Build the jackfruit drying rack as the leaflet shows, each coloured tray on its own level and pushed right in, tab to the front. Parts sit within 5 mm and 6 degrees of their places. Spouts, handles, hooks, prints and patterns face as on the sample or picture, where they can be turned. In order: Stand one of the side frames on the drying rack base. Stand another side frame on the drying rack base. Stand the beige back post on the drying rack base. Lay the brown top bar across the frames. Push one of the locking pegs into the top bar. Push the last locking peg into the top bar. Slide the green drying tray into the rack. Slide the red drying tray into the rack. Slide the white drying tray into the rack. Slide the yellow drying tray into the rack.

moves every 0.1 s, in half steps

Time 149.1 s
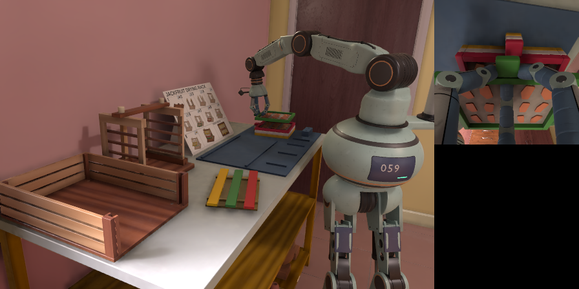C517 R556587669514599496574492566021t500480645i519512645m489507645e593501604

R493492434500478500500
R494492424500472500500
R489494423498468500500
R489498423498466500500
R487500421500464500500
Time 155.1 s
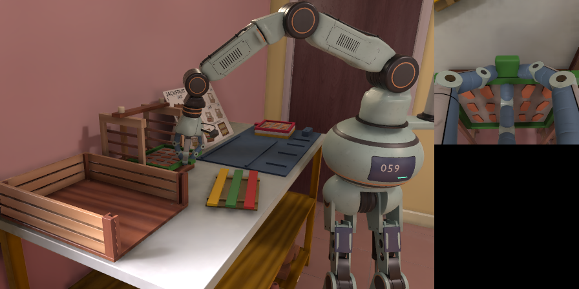C517 R475591506486599508415492448021t500480645i519511645m490507645e559485510

R433502537
R446500531
R461500523
R480500511
R494500503
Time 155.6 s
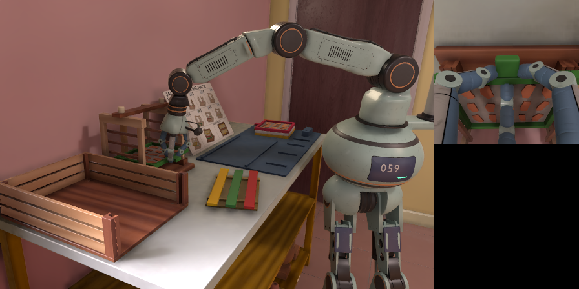C517 R464591512485599508415492448021t500480645i519511645m490507645e554498515

Rm526483480
hold
R498500500
R494500503
R489502506500500502500
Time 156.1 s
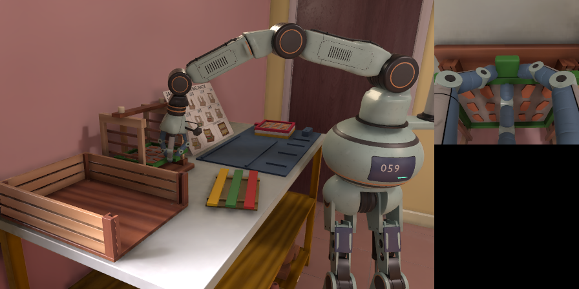C517 R463592512485599508415491448021t500480645i519511645m490507645e554499515

R481502507
R475502510498500502500
R476504512
R480502511
R485502508
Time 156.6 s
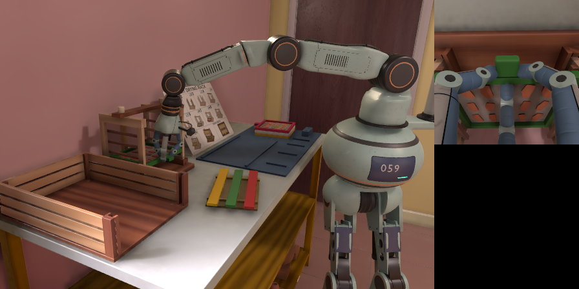C517 R458592515484598507415490448021t500480645i519511645m489507645e551508518

R491502506
R494500503
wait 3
Rt500515493i482487490m514491491
Rt500499500i499500500m501500500
Rt500498500i502501500m498501500
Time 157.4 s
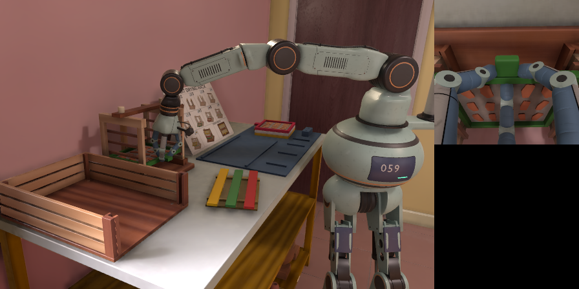C517 R457593516484598507415490448024t500478645i520512646m488507646e551511518

Rt500496500i503502500m497502500
Rt500494500i505503500m490506500
Rt500493501i506503500m487507500
Rt500496501i503502501m490505501
Rt500500501i500500501
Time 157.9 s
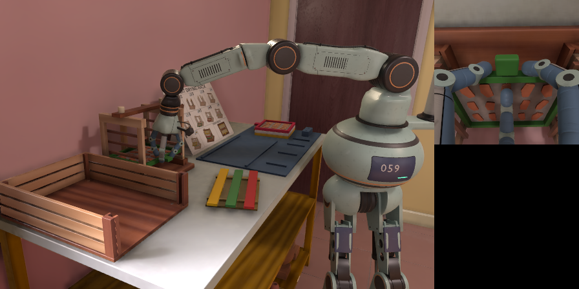C517 R457592516484598507415490448042t500470646i526515646m476514646e551511518

hold
Rt500501500
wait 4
R504492497
R507486495
R515484492
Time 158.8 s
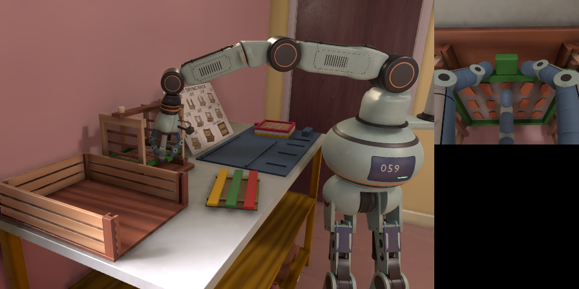C517 R457591515484598507415490448041t500472646i525514647m476514647e551508518

R523484490500502500500
R535486490498504500500
R547488492498508502500t500499500m499501500
R559490504496514503500
R568492517495520505500
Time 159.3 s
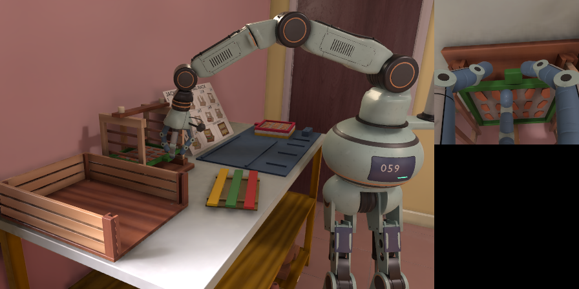C517 R468588514482598507412487454042t500471646i525514647m475514647e557488516

R568492533495528505500
R564494544493532505500
R557494552491532506500
R554494556491532506500
R550496561490534504500
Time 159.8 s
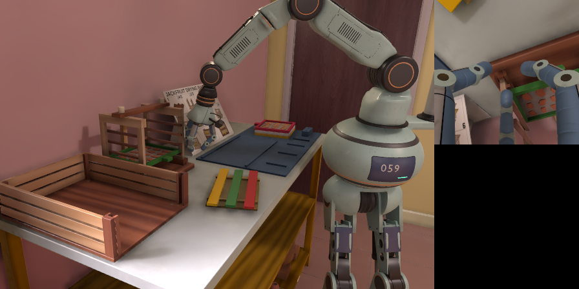C517 R484586525477597505404479481042t500471646i525514647m475515647e566470521

R548496561490536504500
R546496561490534504500
R545494566490534504500
R543494568490536504500
R543496568490536502500
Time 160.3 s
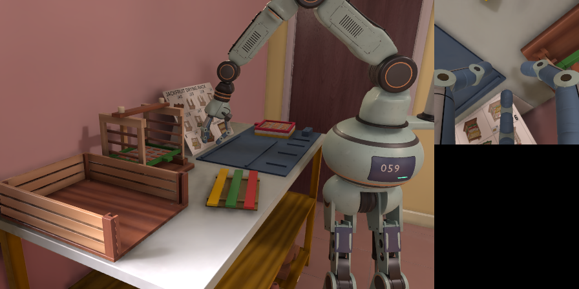C517 R497585543475597504405474516042t500471646i525514647m475515647e572461531

R542496568490534502500
R540496569490536502500
R538496569490536500500
R538498571490534500500
R538498571490534500500
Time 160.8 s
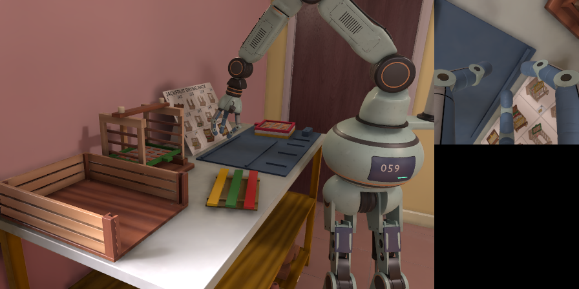C517 R508584562475597502416477549042t500471646i525514647m475515647e577457542

R538496571490536500500
R536496569490536500500
R535498567489534498500
R534498569489534498500
R534498571491534497500
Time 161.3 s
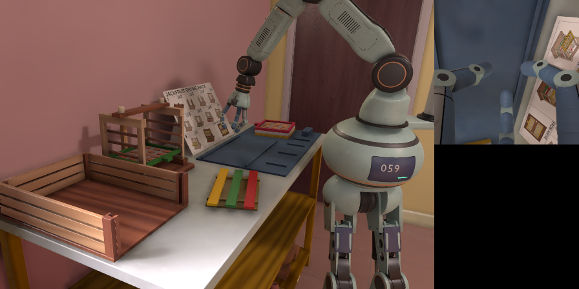C517 R517583581476597500436484575042t500471646i525514647m475515647e582456553

R534498569491534495500
R532498570491536495500
R532500572491536495500
R534500573493536493500
R532500574493536493500
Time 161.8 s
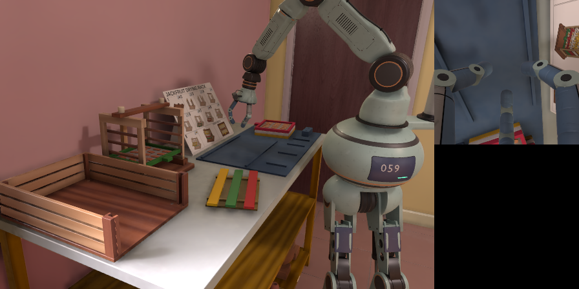C517 R527582601480598499465493593042t500471646i525514647m475515647e586458564

R532500572493536493500
R532500572493536493500
R530498572495536493500
R530500574494536491500
R530502572494534491500
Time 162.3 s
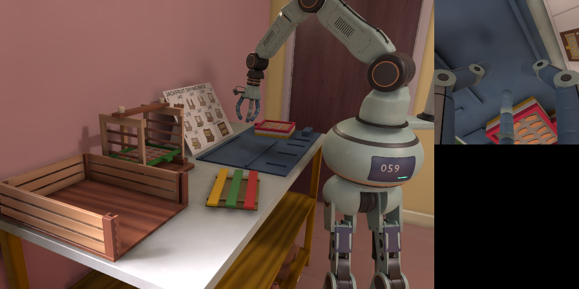C517 R536582621486599498498502600042t500471646i525514647m475515647e590462576

R530502572494536491500
R528502572496536490500
R528504572496536488500
R528504570498534488500
R528504570498534488500
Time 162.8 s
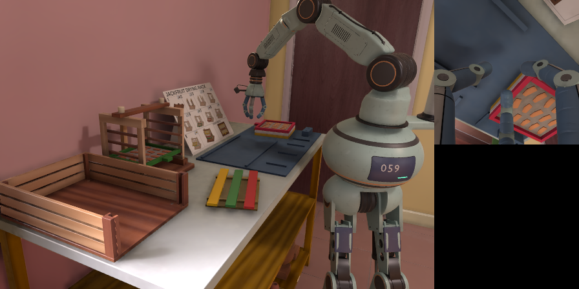C517 R544583640495600497532505595042t500471646i525514647m475515647e592471587

R526504573500536488500
R526506573500536488500
R526508571500536488500
R524512571502536486500
R523516569502534486500
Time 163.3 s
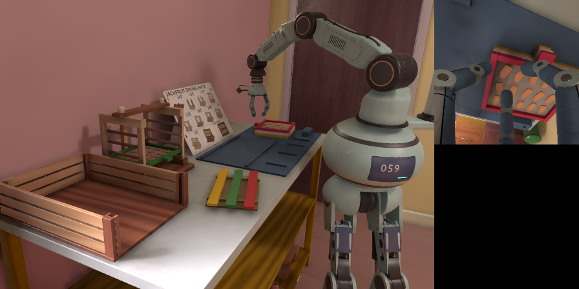C517 R552585660505600496562500579042t500471646i525514647m475515647e593486598

R521520566502530488500
R518524558504526489500
R515524542505518491500
R510522527503512495500
R504514513502506498500
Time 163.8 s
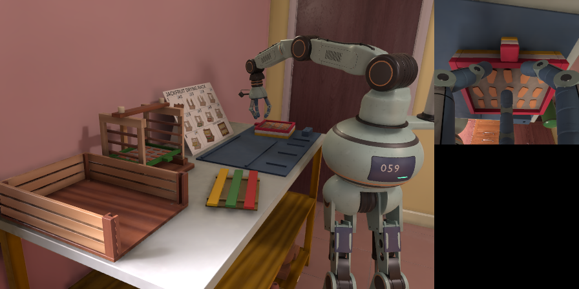C517 R557591673513599495577493563042t500471646i525514647m475515647e594506605

hold
hold
hold
R500506500
R500514502
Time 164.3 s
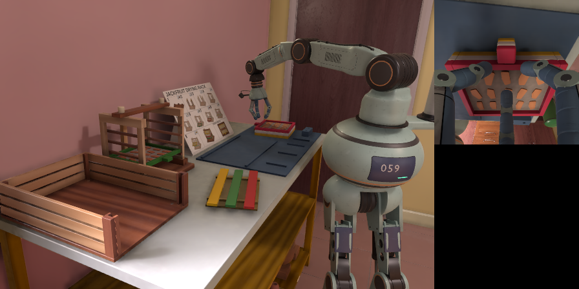C517 R557592674514599495577492563042t500471646i525514647m475515647e594508606

R500522502
R500526500
R500526500
R498524500
R500520500
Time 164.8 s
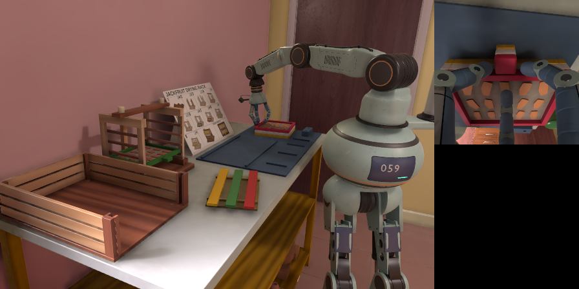C517 R557598674514599495577492563042t500471646i525514647m475515647e593513606

R500514500
R500508500
hold
hold
Rt500504500i495497500m505497500
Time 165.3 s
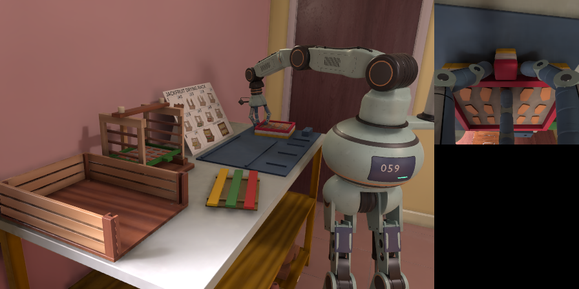C517 R557600674514599495577492563042t500471646i525514647m475515647e593515606

hold
Rt500504500i495497500
Rt500504501i495497500m505497500
Rt500504500i495497500m505497500
Rt500499500i499499500m505497500
